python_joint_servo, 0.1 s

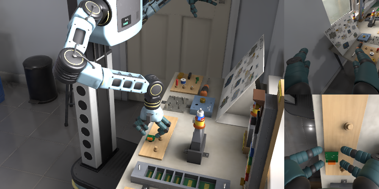R joints 51 67 -84 114 -117 70 -142, 373 -279 25, 0 -1 -100, 98 22 0, 37, tips 19 -26 111, 19 26 111, -19 26 111, -19 -26 111. L joints -35 25 81 116 112 -88 15, 286 498 323, 84 -40 -36, -52 -78 -35, 112, tips 19 66 131, 19 -66 131, -19 -66 131, -19 66 131. Torso joints 705. Base. Camera 854 -1223 834, -42 75 -51, 88 48 0
right.servo_j([0.891, 1.178, -1.458, 1.992, -2.045, 1.220, -2.473])
right.gripper.move(0.037)
right.move_thumb(0.019, -0.026, 0.111)
right.move_index(0.019, 0.026, 0.111)
right.move_middle(-0.019, 0.026, 0.111)
right.move_ring(-0.019, -0.026, 0.111)
left.servo_j([-0.616, 0.440, 1.419, 2.032, 1.955, -1.542, 0.265])
left.gripper.move(0.112)
left.move_thumb(0.019, 0.066, 0.131)
left.move_index(0.019, -0.066, 0.131)
left.move_middle(-0.019, -0.066, 0.131)
left.move_ring(-0.019, 0.066, 0.131)
torso.move(0.705)
base.move(0.000, 0.000, 0.000)

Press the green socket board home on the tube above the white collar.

right.servo_j([0.889, 1.173, -1.457, 1.996, -2.041, 1.219, -2.467])
right.gripper.move(0.036)
right.move_index(0.019, 0.027, 0.111)
